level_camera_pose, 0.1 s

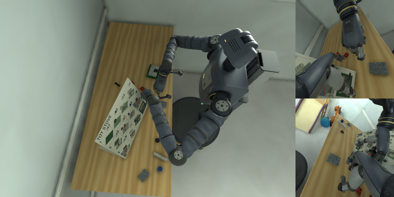R 134 1112 590, 0 100 0, -37 0 -93, 27, tips 16 18 106, 16 75 108, 6 44 74, -10 41 66, -21 39 60. L 49 1083 513, 0 100 0, 28 0 -96, 96, tips 15 12 123, 24 -105 124, 6 -106 125, -10 -40 66, -22 -39 60. Base. Camera 1186, 3 90 43, 100 -4 0
R533778397500600500463500407027t500500500i500500500m500500500r500500500l500500500 L512771378500600500528500404096t500500500i500500500m500500500r500500500l500500500 B500500500

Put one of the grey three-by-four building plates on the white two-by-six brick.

R536783387500600500471500404026t500499501i499500500l499500499
